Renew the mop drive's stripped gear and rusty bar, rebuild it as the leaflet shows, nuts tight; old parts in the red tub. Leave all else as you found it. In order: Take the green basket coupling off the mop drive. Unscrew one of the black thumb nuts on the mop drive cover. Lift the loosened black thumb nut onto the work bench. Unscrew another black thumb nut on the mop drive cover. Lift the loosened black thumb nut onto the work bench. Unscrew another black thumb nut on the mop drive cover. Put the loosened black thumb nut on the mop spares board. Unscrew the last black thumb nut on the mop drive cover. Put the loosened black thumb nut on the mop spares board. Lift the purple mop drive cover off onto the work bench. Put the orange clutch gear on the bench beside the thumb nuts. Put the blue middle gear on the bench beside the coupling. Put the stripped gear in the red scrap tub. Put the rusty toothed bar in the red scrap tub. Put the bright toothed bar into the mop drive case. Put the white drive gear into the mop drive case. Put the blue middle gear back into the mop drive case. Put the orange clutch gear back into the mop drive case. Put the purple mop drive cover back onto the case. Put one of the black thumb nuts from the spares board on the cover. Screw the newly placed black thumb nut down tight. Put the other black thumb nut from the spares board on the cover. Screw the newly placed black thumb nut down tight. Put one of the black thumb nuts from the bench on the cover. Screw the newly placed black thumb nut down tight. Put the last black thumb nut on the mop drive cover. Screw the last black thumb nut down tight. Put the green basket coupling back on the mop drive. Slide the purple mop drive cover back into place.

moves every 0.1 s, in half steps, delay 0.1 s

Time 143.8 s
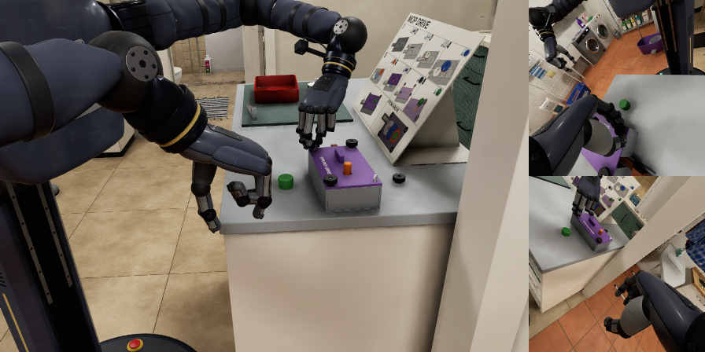C526 R486568358500600500590500543027t515517624i515575625m506543574r490541566l479539559e412518286 L520582449500600501544500590017t514470624i524438626m506438625r490460565l478461559e482521530

L498500502500402498500t503483495i498510497m500507497r500500497
L500500500498410500500t504482494i497511496m500509496r500500497l501500498
L500500498498420500500t505481494l500500498
L498500500500424500500r500500497l500500498
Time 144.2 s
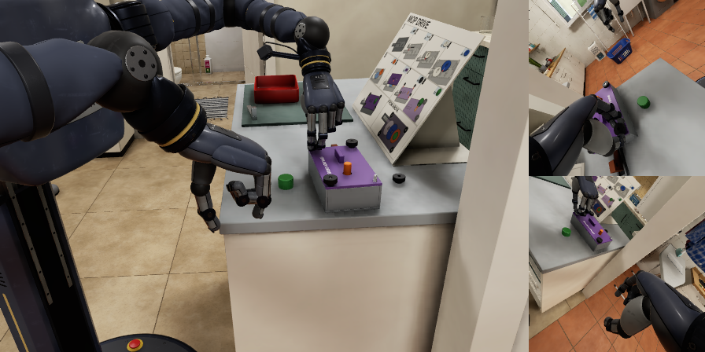C526 R486568358500600500590500543027t515517624i515575625m506543574r490541566l479539559e412517286 L520582449500600500475500597016t514469624i524439626m506438625r490460562l479461555e471524539

L498500500500426500500r500500497l500500498
L498500498500426500500
L498500500500424500500r500499498l500499498e511490489
L500500500502420500500
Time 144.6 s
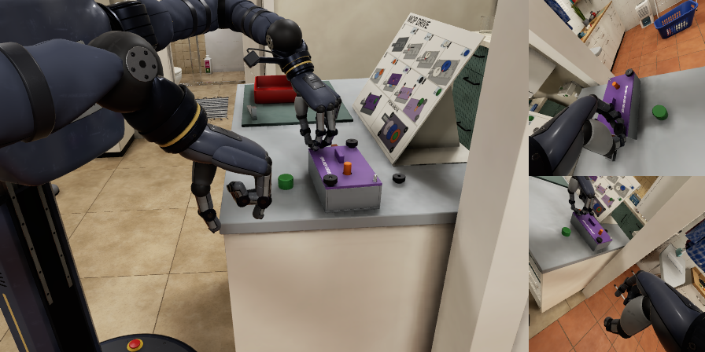C526 R486568358500600500590500543027t515517624i515575625m506543574r490541566l479539559e412517286 L519581449500600500427500568016t514469624i524439625m506438625r491460559l479461553e470523539

L500500498502412500500
L500500498500404500500r499499499l500499499
L500500498500396500500
L502500498502390502500
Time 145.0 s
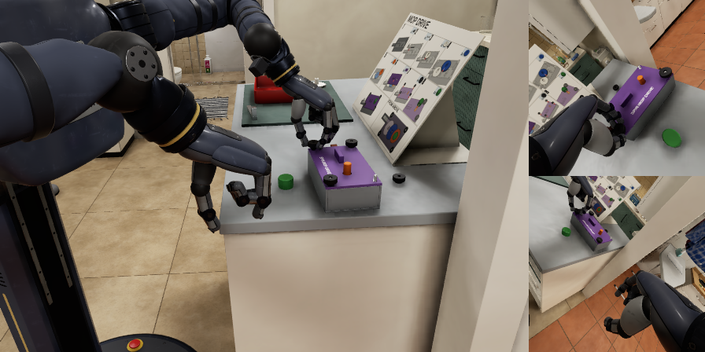C526 R486568358500600500590500543027t515517624i515575625m506543574r490541566l479539559e412517286 L519581449500600499400500506016t514469624i524439625m506438625r490459557l478459552e484520528

L502500498504388502500r500499499l500499499
L500500498504388502500e572488400
L500500498502388502500e556464397
L500500498502398502500e537438411
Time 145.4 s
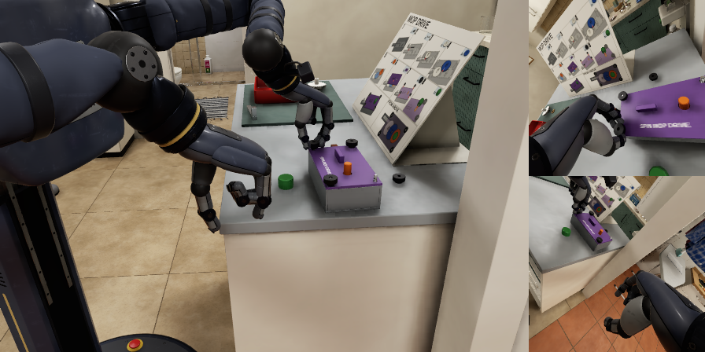C526 R486568358500600500590500543027t515517624i515575625m506543574r490541566l479539559e412517286 L519581449500600499429499430016t514469624i524439625m506438625r490458556l478458551e499516507

L500498500504426502500e519444438
L500498500502452502500e509464459
L500500500502464502500t505481494m500508497r500499499e506478473
L500500500500466502500t505484495i499510497m500507497
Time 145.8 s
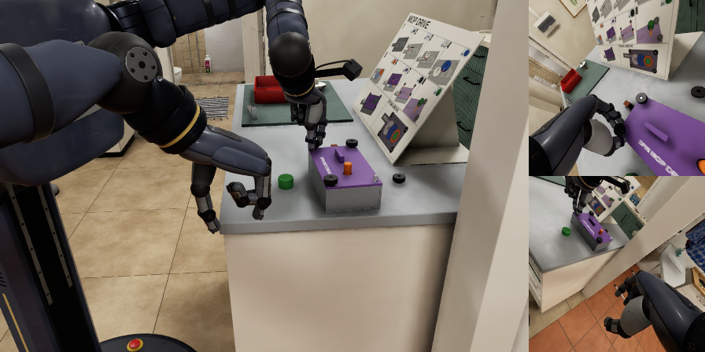C526 R486568358500600500590500543027t515517624i515575625m506543574r490541566l479539559e412517286 L520581449501600500472500404016t514469624i524439625m506438625r490458556l478458551e501507497

L500498500500466502500t504485496i499509498m500506498e505494484
L498500498500468502500t504486496m499505498e497452464
L500498500500476500500i498509497m499506498e491430459
L500494500500488500500
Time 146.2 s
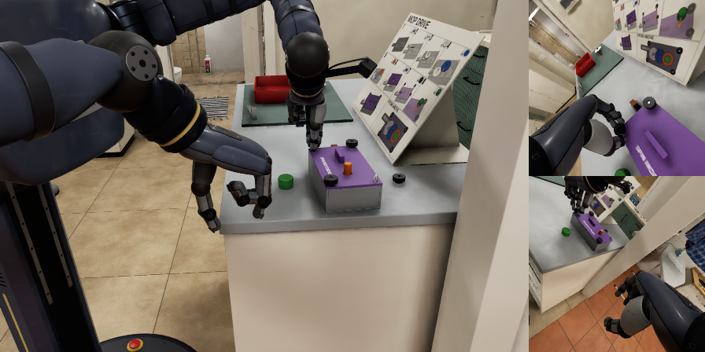C526 R486568358500600500590500543027t515517624i515575625m506543574r490541566l479539559e412517286 L519581449500600500497500400016t515469624i524439626m506438625r490457556l478458550e501499491

L500490500
L500486502m500505498
L498484504
L493488507t502483494i498510496m500506497
